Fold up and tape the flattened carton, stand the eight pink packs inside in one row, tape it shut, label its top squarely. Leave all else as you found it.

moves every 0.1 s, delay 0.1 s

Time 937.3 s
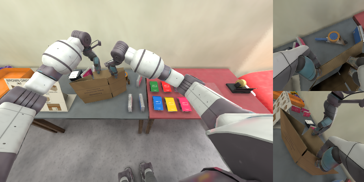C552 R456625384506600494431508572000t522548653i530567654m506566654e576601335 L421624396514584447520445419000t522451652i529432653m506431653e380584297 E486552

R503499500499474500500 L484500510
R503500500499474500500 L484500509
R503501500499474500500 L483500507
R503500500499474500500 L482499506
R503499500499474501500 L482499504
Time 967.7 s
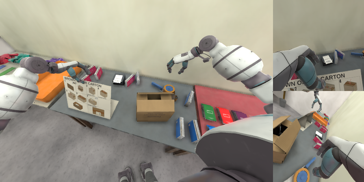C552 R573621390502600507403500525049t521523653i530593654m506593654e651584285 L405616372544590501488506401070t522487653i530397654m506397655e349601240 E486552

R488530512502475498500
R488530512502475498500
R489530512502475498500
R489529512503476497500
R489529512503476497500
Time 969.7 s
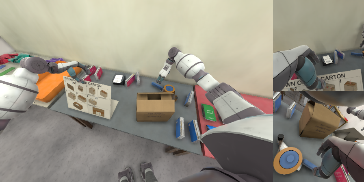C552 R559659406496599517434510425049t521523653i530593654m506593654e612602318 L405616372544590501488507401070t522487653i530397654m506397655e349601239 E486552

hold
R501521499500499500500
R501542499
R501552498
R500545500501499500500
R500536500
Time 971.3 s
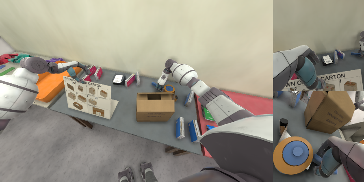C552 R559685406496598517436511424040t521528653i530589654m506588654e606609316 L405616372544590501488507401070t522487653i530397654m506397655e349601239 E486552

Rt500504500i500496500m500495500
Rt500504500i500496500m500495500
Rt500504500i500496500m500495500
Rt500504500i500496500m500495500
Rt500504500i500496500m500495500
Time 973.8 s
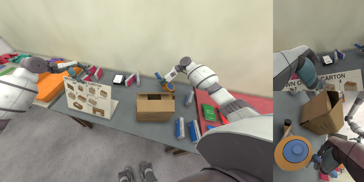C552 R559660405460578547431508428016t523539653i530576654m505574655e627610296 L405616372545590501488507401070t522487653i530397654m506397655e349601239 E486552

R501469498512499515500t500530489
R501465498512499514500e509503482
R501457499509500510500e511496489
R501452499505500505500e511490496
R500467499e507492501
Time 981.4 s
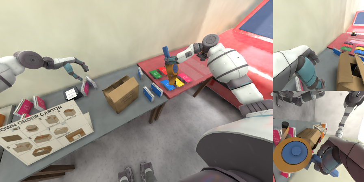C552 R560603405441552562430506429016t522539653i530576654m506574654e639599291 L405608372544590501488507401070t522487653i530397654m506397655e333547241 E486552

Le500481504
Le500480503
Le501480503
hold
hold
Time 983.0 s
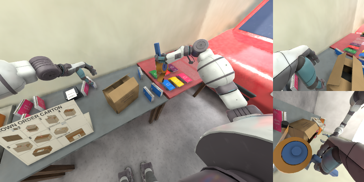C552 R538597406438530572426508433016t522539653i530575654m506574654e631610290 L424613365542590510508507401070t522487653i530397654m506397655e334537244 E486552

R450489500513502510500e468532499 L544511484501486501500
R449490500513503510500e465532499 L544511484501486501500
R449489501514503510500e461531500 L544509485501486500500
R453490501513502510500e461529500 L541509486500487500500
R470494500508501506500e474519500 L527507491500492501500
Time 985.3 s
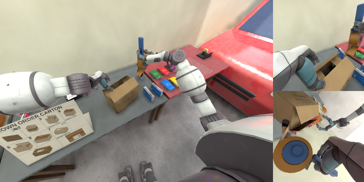C552 R507589407439494579421509439016t522539653i530575654m506574654e607631290 L451619356536590523537508408070t522487653i530397654m506397655e342552262 E486552

R495514498500500502500t497526491i500485495 L500512500
R491529496501501504500e487517484 L501523500500499500500e503512503
R488539495501501504500 L501530500e504516504
R489533495501501504500 L501526501501499499500e504515503
R490532494500500504500 L500527501e504515502
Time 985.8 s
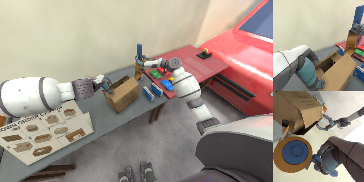C552 R504601405440490579420506440016t522539653i530575654m506575654e603637284 L452628356536590523538508408070t522487653i530397654m506397655e343556263 E486552

R490532493500500504500 L500528499500499500500
R491523494499501504500 L501524499
R492517494497501504500 L501522499
R495509496491500509500 L500517500t498500500
R497502498485500515500
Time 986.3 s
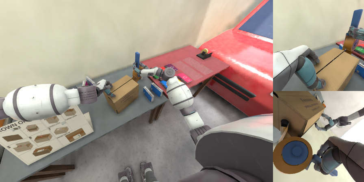C552 R499614402441488580419497441016t521538653i530575654m506575654e593645276 L452639357536590524539509408068t522486653i530397654m507398654e344563265 E486552

R497498499482500519500 Lt498502500m498498501
R497498499482500520500t502527491i499488495m500485493e479512487 Lt498502501
R497499498482500520500t505528491i499491496 Lt498503501m498497501
R497497498483500519500
R495491497489500512500t512530492i500496499m500483493 Lt498504500m498497501
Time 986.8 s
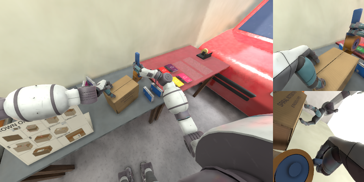C552 R499614402444495583428453449017t511536653i530568652m507578655e584651270 L452639357537590523538508408067t522485654i530397654m506398654e344563264 E486552

R493486495497500504500t516530491i500498499e499501498
R492483494502500499500t519531491i500499500e506498502 Lt497504500
R491484493504500496500e508497503 Lt497505500m498496502
R490484492506500495500t520531491i500499500e509496504
R489485491506500494500t521531491m499482492 L499507499500499500500
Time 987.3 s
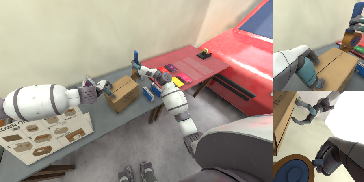C552 R496608399445495583428452450017t509536653i530567652m508578655e583651269 L452639357537590524538508408068t522486654i530397654m506398654e344563264 E486552

R487489490507499493500 Lm499495501
R486491488508499492500t522532490 Lt497506499
R485494487508499492500 L500508500m499495501
R485494487508499492500t523532490m499481491 Lm499495501
R485494488508499492500
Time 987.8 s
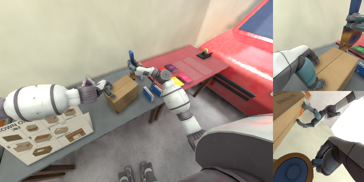C552 R490604393444491582422471444017t511536653i530568652m507578655e589649271 L452639357537590524539509408068t522486653i530397654m506398654e344563264 E486552

R485494487508500492500 Lt497506500m499494501
R485494487508500491500
R485495487508499490500e515491508
R485495487510499489500e515490510 Lm499494501
R486497487511499489500e514490510 Lt497507500m499494501
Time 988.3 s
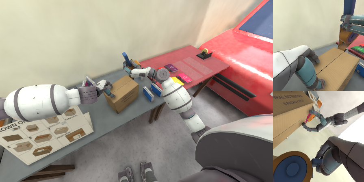C552 R483601387442488581419497441017t513536653i530569652m506578655e595645274 L452639357536590524539509408069t521487653i530397654m505397654e344563265 E486552

R487497487511497488500e513490511
R488495487511495488500t521532490i499497499e512489513 L500507499t498507501
R488494487510496489500e510489513
R487496486508497491500
R486497485505498494500 Lt497506500
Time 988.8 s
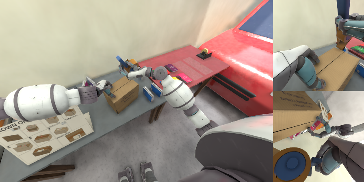C552 R477599381436485575424527441017t517536654i530571653m505577655e602639280 L452639357536590524539508408071t522487654i530397654m505395654e344563264 E486552

R484499484502499497500 Lt499501500i500502500m500499500
R483500484500499499500i500494498m501483492 Lt499495499i500504500m501503499
R483502484 Lt499490499i500507500m501505499
R483502485499499500500i500491497m501484493 Lt499489499i500506500m500507500
R484503486 Lt499492500i500502500
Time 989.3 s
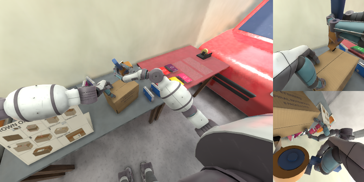C552 R469598373435484574426534442017t521537654i530574654m505575654e602639282 L452639357537590523539508408065t523484653i530402654m506395654e344563265 E486552

R490503491i499488495m501486494 Lt499497500i500498500m499503500
Rt504528490i499483494m501492496 Lt498501500i500496500
R500499501500500500500t492522492i500476492m501498499 Lt498502500m499501500
R500499501t490522492 Lt498502500i500497500
Rt489522492 Lt498503500m500500501
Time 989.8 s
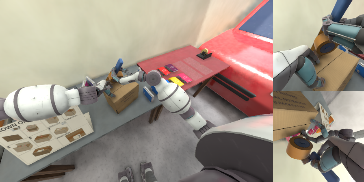C552 R466598369435485574426533441011t538543653i529581655m506566651e599641280 L452639357536590524539509408063t523482653i530400654m506398654e344563264 E486552

R500498501t488524491m500496498 Li500498500m500499501
R503489504 Lt498503500
R507478507t487525490i500476491e501494512 Lt498503500
R509472509e501492516 L501504500
R508471509t489526490i500478492e501490517 L500499499i500499500
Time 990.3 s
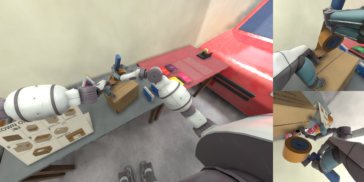C552 R467592370434485574426533441013t533541653i529579655m505569652e599639283 L452639357536590524539509408064t523483653i530398654m507399654e345563264 E486552

R508470510e502489518 L498483497t498503500e496488497
R509468510t489527490e502488519 L496466495e493478494
R509469509e502488518 L495456494t498502500e492474491
R508471508t488527489 L495451494t499502500e492472490
R508472507 L495451494e492472490
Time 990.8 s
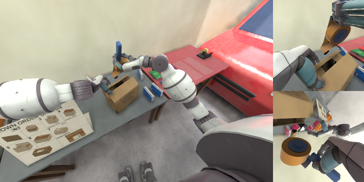C552 R472576375434485574426533441014t530540653i529578654m505571653e600634292 L450624355536590524539509408068t521486653i530397654m506397654e342556261 E486552

R508476507t488527489i500480493 L495456494t500501500e493475490
R505485505 L497472496
Rt488528489
hold
R500500500501500501500t489528489i499482494m502489495
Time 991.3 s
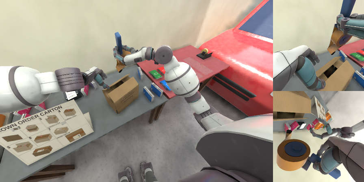C552 R475569378434485574426533441015t527539653i530577654m505573653e601629298 L448609353536590524539509408069t521487653i530397654m506397654e339546258 E486552

hold
R500500500
hold
Rt488528489
R500501500
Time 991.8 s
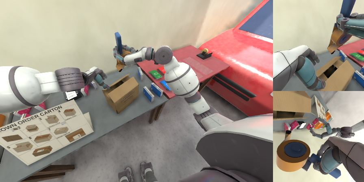C552 R475568378434484574426533441015t526539653i530577654m506573653e601629298 L448609353536590524539509408069t521487653i530397654m506397654e339546258 E486552

R499502500501500499500 L500501501
hold
R500500500 L501501500
hold
hold
R500485499
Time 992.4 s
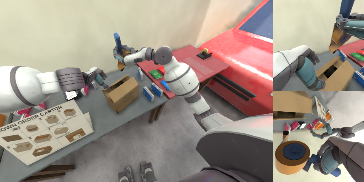C552 R474569378434485574426533441016t524539654i530576654m506574654e601629298 L448609353536590524539508408069t521487653i530397654m506397654e339546258 E486552

R500470499
R500462500t489528489i500483494
R500467500
R500479500
hold
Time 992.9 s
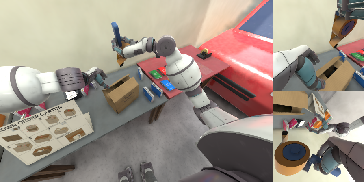C552 R475555378434485574426533441016t523539654i530576654m506574654e600622307 L448610353536590524539508408069t521487653i530397654m506397654e340546258 E486552

hold
hold
hold
hold
R499499499
hold
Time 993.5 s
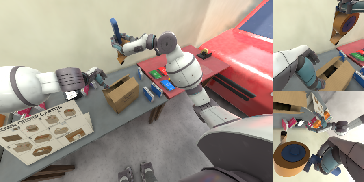C552 R475554378434485574426533441016t523538654i530575654m506574654e599622307 L448609353536590524539508408069t521487653i530397654m506397654e339546258 E486552

R500498499
hold
R500499500
hold
R500492500e496498504
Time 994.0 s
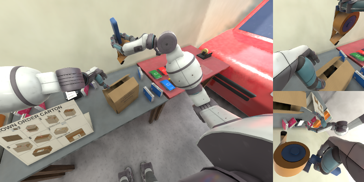C552 R474554378434485574426533441016t523538654i530575654m506574654e599622308 L448609353536590524539508408069t521487653i530397654m506397654e339546258 E486552

R500477500e494491513
R500466499e493484521
R500463500
R500472500
R500484500
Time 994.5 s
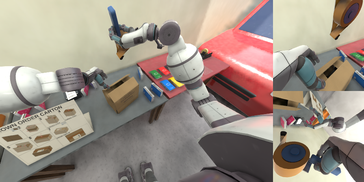C552 R474542378434485574426533441016t523538654i530575654m506574654e597617315 L448610353536590524539508408069t521487653i530397654m506397654e339546258 E486552

hold
hold
hold
R500485499
R500470499
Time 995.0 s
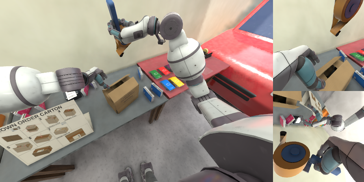C552 R474538378434485574426533441016t522538654i530575654m506575654e596615317 L448609353536590524539508408069t521487653i530397654m506397654e339546258 E486552

R500461500
R500466500e491479519
R500479500
hold
hold
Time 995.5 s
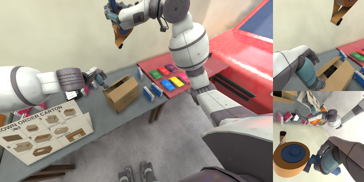C552 R475524378434485574426533441016t522538654i530575654m506575654e593606326 L448610353536590524539509408069t521487653i530397654m506397654e340546258 E486552

hold
hold
hold
B501499503
B502499510
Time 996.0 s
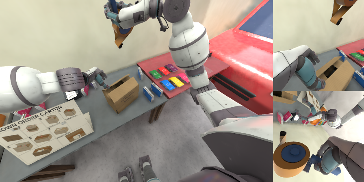C552 R474524378434485574426533441016t522538654i530575654m506575654e593606326 L448610353536590524539508408069t521487653i530397654m506397654e339546258 E486552

R500499500 B505498522
B508498534
B510497545
B512497555
B514496563
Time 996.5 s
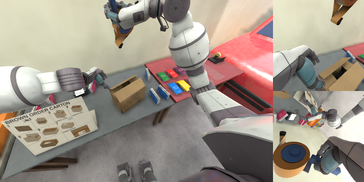C552 R474524378434485574426533441016t522538654i530575654m506575654e595606323 L448610353536590524539509408069t521487653i530397654m506397654e340546261 E486552

B516496570
B517496576
B518496580
B518495581
B518495581
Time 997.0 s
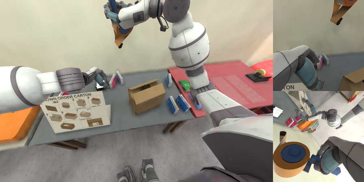C552 R474524378434485574426533441016t522538654i530575654m506575654e595606322 L448610353536590524539508408069t521487653i530397654m506397654e340546262 E486552

B517495579
B516496575
B515496570
B514496563
B512497554
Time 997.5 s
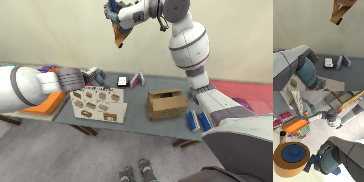C552 R474524378434484574426533441016t522538654i530575654m506575654e595606323 L448610353536590524539508408069t521487653i530397654m506397654e340546261 E486552

B510497544
B508498534
B505498523
B502499511
hold
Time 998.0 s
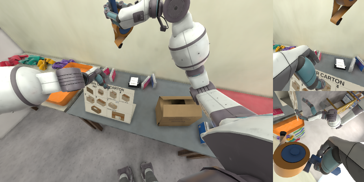C552 R474524378434485574426533441016t522538654i530575654m506575654e593606325 L449610353537590524539508408069t521487653i530397654m506397654e340546258 E486552

hold
hold
hold
hold
R515510501493496493500
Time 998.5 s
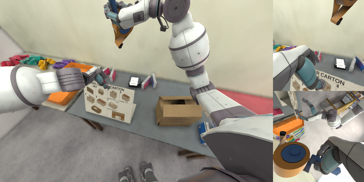C552 R474524378434485574426533441016t522538654i530575654m506575654e593606326 L448610353536590524539508408069t521487653i530397654m506397654e339546258 E486552

R531519502485492486500
R542523503482491482500
R542524503481490482500
R540526504481490482500
R539527504481490482500
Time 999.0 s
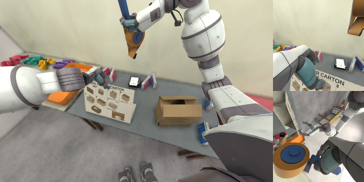C552 R490537379425521563444531423016t522538654i530575654m506575654e604596326 L448610353536590524539509408069t521487653i530397654m506397654e339546258 E486552

R540528505480490482500
R542530505480491482500
R544532505481491483500
R545533505482492484500
R544533505482492484500t491530488i500486494e515483498
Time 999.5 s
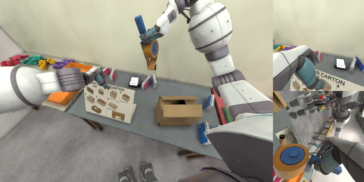C552 R512554380429560536465515407016t521538654i530574654m506574653e613586326 L448610353536590524539508408069t521487653i530397654m506397654e339546258 E486552

R544534505483493485500e526471494
R544535505485495487500e529469491
R545535504488496488500e527473489
R544536503489497490500t494531488i499488496e524477489
R544536503491498491500e521481489
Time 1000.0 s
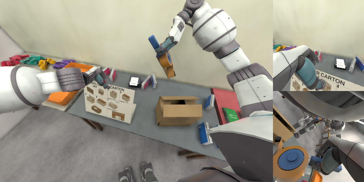C552 R535574381442581509477495403016t519537654i531573653m506575653e625575322 L448610353536590524539508408069t521487653i530397654m506397654e339546258 E486552

R544536503493499492500e516491488
R543536503494499493500e515492488
R543537502496500494500t496531489e517490487
R544537502498502496500e518494484
R544537501500503497500e517499482
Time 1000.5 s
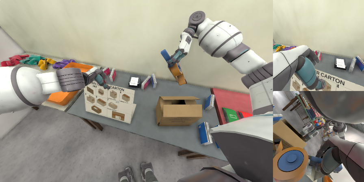C552 R559594382450587499477485404016t518537654i530573654m506575653e635569315 L448610353536590524539508408069t521487653i530397654m506397654e340546258 E486552

R543538501501503497500t498531489e516501482
R543538501502503498500e516500481
R543538501504504498500e517499480
R542536501505505499500e517498479
R542538500506505499500t499532488e516498479
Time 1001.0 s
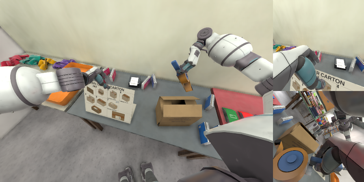C552 R581615383451587504471488405016t518537654i530573654m506575653e643569305 L448610353536590524539509408069t521487653i530397654m506397654e339546258 E486552

R542540499507506500500e516498479
R541540500507506500500e514498480
R538543499507505500500
R532542500507504500500t500532488m500487496
R520527500505503499500
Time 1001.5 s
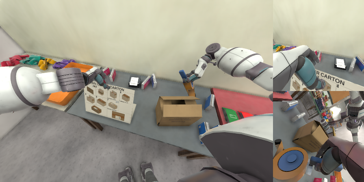C552 R602637384450585518463498407016t518537654i530573654m506575653e650570295 L448610353536590524539508408069t521487653i530397654m506397654e339546258 E486552

hold
hold
R499498499
hold
hold
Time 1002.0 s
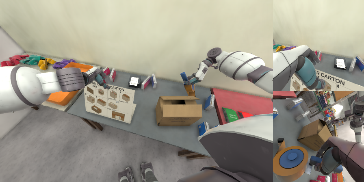C552 R605642384451584522461501408016t520537654i530573654m505574653e652570292 L448610353536590524539508408069t521487653i530397654m506397654e340546258 E486552

hold
R501498499t500532488
R500498499499500499500
hold
hold
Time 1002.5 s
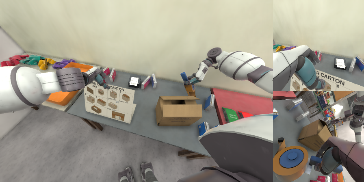C552 R605642383451584521461500408016t520537654i530574654m505574653e652570292 L448610353536590524539508408069t521487653i530397654m506397654e339546258 E486552

hold
R496512502497501493500
R491525504494501486500
R487533505493501484500
R486533506493501484500
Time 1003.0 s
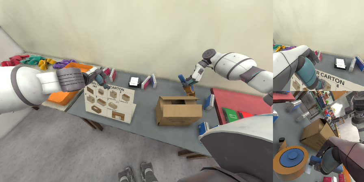C552 R603649385461591516460499408016t520537654i530574654m505574653e648573296 L448610353536590524539508408069t521487653i530397654m506397654e339546259 E486552

R487534505494501485500
R488535504495500486500
R491537503496500487500t501532488i499487495
R494537502496500488500
R497534501496500490500
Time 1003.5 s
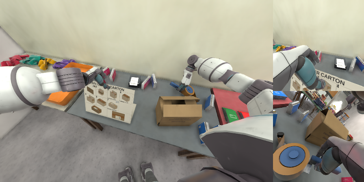C552 R599669386484599507459500409016t520537654i530573653m505574654e637583306 L448610353536590524539508408069t521487653i530397654m506397654e339546258 E486552

R499530500497500491500
R499524501498500493500
R499519500499500495500
R499516500500500496500e492504506
R499515500500500497500t501525492i500491497m501490496e493503505
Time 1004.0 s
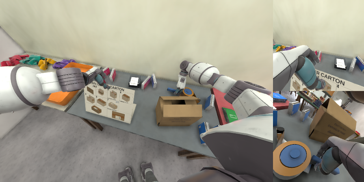C552 R599682386498600500459499409016t520537654i530573653m505574655e628590312 L448610353536590524539508408069t521487653i530397654m506397654e339546258 E486552

R499509501t500509498i500497499m500497499
R500504500500500500500t500499500i500501500m500501500
hold
Ri500501500m500501500
Rt500500499i500501500m500501500
